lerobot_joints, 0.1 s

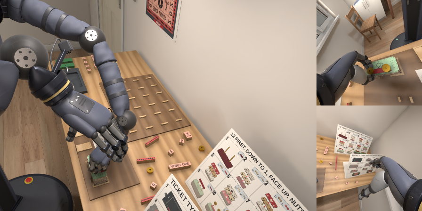R joints 72 44 -49 108 54 -98 47, 572 -215 466, 0 0 -100, 100 0 0, 96, tips 15 -12 123, 21 106 124, 4 106 125, -13 107 122, -28 104 102. L joints 75 3 -132 51 -25 52 68, 485 -3 76, 0 1 -100, 60 80 1, 21, tips 16 -28 125, 24 -63 125, 6 -65 125, -10 -42 58, -22 -40 53. Torso joints 850. Base. Camera 730 -554 882, -8 77 -64, 98 18 10
{"right_j1.pos": 71.5, "right_j2.pos": 44.4, "right_j3.pos": -48.6, "right_j4.pos": 108.3, "right_j5.pos": 54.4, "right_j6.pos": -97.5, "right_j7.pos": 47.3, "right_grip.pos": 100, "right_thumb_x.pos": 15.0, "right_thumb_y.pos": -12.0, "right_thumb_z.pos": 123.1, "right_index_x.pos": 21.1, "right_index_y.pos": 105.7, "right_index_z.pos": 124.2, "right_middle_x.pos": 4.0, "right_middle_y.pos": 106.3, "right_middle_z.pos": 125.3, "right_ring_x.pos": -12.5, "right_ring_y.pos": 106.7, "right_ring_z.pos": 121.6, "right_little_x.pos": -28.1, "right_little_y.pos": 104.4, "right_little_z.pos": 102.2, "left_j1.pos": 75.4, "left_j2.pos": 3.4, "left_j3.pos": -131.7, "left_j4.pos": 51.4, "left_j5.pos": -25.4, "left_j6.pos": 52.2, "left_j7.pos": 68.2, "left_grip.pos": 22, "left_thumb_x.pos": 15.6, "left_thumb_y.pos": -28.3, "left_thumb_z.pos": 124.8, "left_index_x.pos": 24.2, "left_index_y.pos": -63.1, "left_index_z.pos": 125.2, "left_middle_x.pos": 5.8, "left_middle_y.pos": -64.8, "left_middle_z.pos": 124.8, "left_ring_x.pos": -10.3, "left_ring_y.pos": -41.6, "left_ring_z.pos": 58.2, "left_little_x.pos": -21.8, "left_little_y.pos": -40.5, "left_little_z.pos": 52.8, "t1.pos": 850.1, "forward.pos": 0.0, "left.pos": 0.0, "turn_left.pos": 0.0}

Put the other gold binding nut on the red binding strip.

{"right_j1.pos": 71.5, "right_j2.pos": 44.4, "right_j3.pos": -48.6, "right_j4.pos": 108.4, "right_j5.pos": 54.4, "right_j6.pos": -97.6, "right_j7.pos": 47.3, "right_grip.pos": 100, "right_thumb_x.pos": 14.9, "right_thumb_y.pos": -12.0, "right_thumb_z.pos": 123.1, "right_index_x.pos": 21.1, "right_index_y.pos": 105.6, "right_index_z.pos": 124.3, "right_middle_x.pos": 3.9, "right_middle_y.pos": 106.3, "right_middle_z.pos": 125.3, "right_ring_x.pos": -12.6, "right_ring_y.pos": 106.7, "right_ring_z.pos": 121.6, "right_little_x.pos": -28.1, "right_little_y.pos": 104.3, "right_little_z.pos": 102.2, "left_j1.pos": 78.2, "left_j2.pos": 9.2, "left_j3.pos": -133.1, "left_j4.pos": 64.4, "left_j5.pos": -22.4, "left_j6.pos": 33.0, "left_j7.pos": 82.8, "left_grip.pos": 29, "left_thumb_x.pos": 15.6, "left_thumb_y.pos": -24.3, "left_thumb_z.pos": 124.8, "left_index_x.pos": 24.2, "left_index_y.pos": -67.7, "left_index_z.pos": 125.2, "left_middle_x.pos": 5.8, "left_middle_y.pos": -69.4, "left_middle_z.pos": 124.8, "left_ring_x.pos": -10.3, "left_ring_y.pos": -41.6, "left_ring_z.pos": 59.1, "left_little_x.pos": -21.0, "left_little_y.pos": -40.6, "left_little_z.pos": 53.1, "t1.pos": 850.1, "forward.pos": 0.0, "left.pos": 0.1, "turn_left.pos": 0.0}
